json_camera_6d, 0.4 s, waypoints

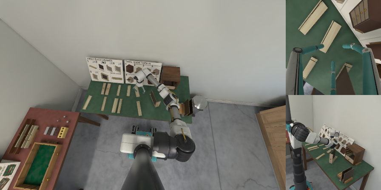R -31 -58 1229, 0 40 92, 97 -21 9, 76, tips 0 -45 200, 38 22 200, -38 22 199. Base. Camera 1180, 0 -40 -92
{"arm": {"position": [-0.031, -0.058, 1.229], "rotation": [-0.233, -0.890, 0.393, 0.972, -0.214, 0.092], "gripper": 0.076, "thumb": [0.000, -0.045, 0.200], "index": [0.038, 0.022, 0.200], "middle": [-0.038, 0.022, 0.199]}, "base": [0.000, 0.000, 0.000]}

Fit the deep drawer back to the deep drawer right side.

{"arm": {"position": [0.000, -0.085, 1.279], "rotation": [-0.230, -0.895, 0.382, 0.973, -0.212, 0.088], "gripper": 0.076, "thumb": [0.000, -0.045, 0.200], "index": [0.038, 0.022, 0.200], "middle": [-0.039, 0.022, 0.199]}, "base": [0.000, -0.001, 0.000]}
